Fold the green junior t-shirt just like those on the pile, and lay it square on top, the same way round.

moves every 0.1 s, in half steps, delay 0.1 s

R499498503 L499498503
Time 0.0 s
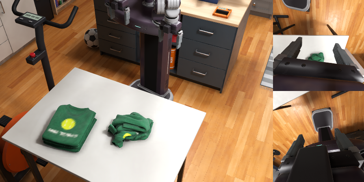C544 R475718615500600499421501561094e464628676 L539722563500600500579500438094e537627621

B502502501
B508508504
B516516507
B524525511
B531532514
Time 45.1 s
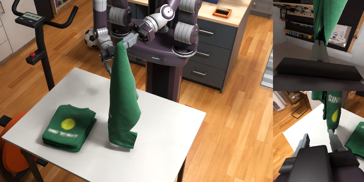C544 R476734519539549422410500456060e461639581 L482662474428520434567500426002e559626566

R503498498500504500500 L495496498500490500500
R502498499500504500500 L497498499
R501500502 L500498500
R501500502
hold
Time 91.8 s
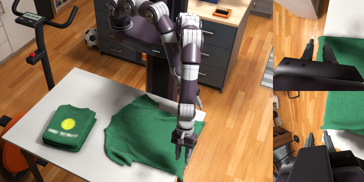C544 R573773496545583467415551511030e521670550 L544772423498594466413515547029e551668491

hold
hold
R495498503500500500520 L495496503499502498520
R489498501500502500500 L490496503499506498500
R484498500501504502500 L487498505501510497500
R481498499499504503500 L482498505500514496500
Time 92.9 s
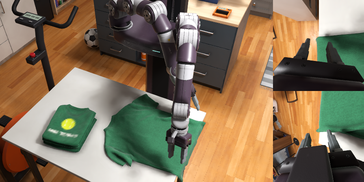C544 R566772494541584465414549516050e518668549 L537772424497594466424520562049e547668492

R460498497501508506500 L464496509500530491500
R459498500501510506500 L462496510500530491500
R457498501501510506500 L460496511500532488500
R455498502501510506500 L459498513500534488500
R454498503501510506500 L457496513500534488500
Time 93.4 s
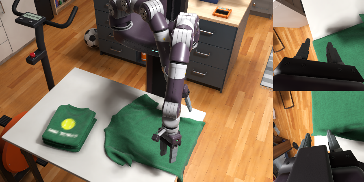C544 R556772493534586463414545524050e514666548 L527771426497595468446526580049e541669493

R454498507501510506500 L458496514499534489500
R452498508504510507500 L459496513499534489500
R452500508506510506500 L459496516501536490500
R451502511506510506500 L459496513500536488500
R451500511504510507500 L459498516499534489500
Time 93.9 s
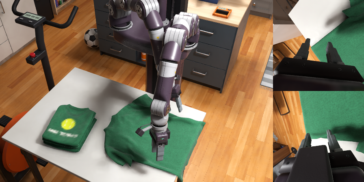C544 R544772493526589463414539533050e510662548 L516771429496595469478530593049e535669495

R452498513505510509500 L459496516499534489500
R451500516507510508500 L458496519499536489500
R453500519506510506500 L460496518500534488500
R456500520506510506500 L461496517500534488500
R455500523506510506500 L461496520499536489500
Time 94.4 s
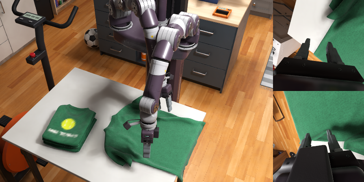C544 R531772495518592465415532543050e506659547 L505771432497595469512531594049e529669497

R457500526506510506500 L461496520499536489500
R460498527507508505500 L461496520499534489500
R459500530510508506500 L463494520499534489500
R459502530510508506500 L462496521499534489500
R459500530509508504500 L462496521498534488500
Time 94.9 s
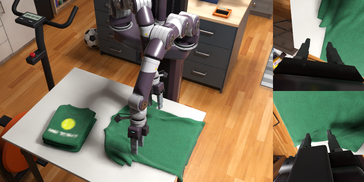C544 R520772501510595470418525551050e502655546 L495770437497595469544529585049e523669500

R460500531509510504500 L462496521498536488500
R460498531509510504500 L462494521499536489500
R463500532510508506500 L462494523499534489500
R463500532510508506500 L462494523498534488500
R465498531511508503500 L465496524498534488500
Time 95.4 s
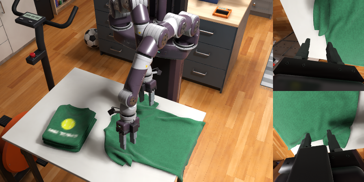C544 R510772508504597477422517560050e498652546 L485770442497595469572524565049e517670503

R467498532510508501500 L465496524498534488500
R468498534512508500500 L466496526499534489500
R472498536512508500500 L466494526499534489500
R476496536512508500500 L468494525498534488500
R478496535510506501500 L470494524498532488500
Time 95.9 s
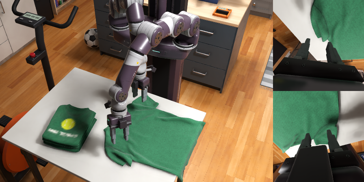C544 R501772515501599486426510567050e493649546 L476769448498595468591515538049e511670507

R478496535509506500500 L471496523499530489500
R481496531509506500500 L473496522500526491500
R484496529509506500500 L475496521498524492500
R488496527507506501500 L478496519498522492500
R488496527507504501500 L480496518499520494500
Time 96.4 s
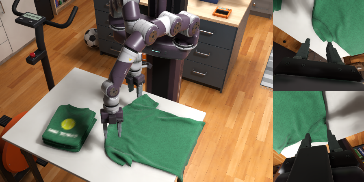C544 R495771524501600494430504571050e490647547 L468768453498594467599506513049e507670511

R490498524505504502500 L484496513499518494500
R492498518504504500500 L486496512499516494500
R494496515 L490498510498512497500
R497496511503502501500 L493498508499508498500
hold
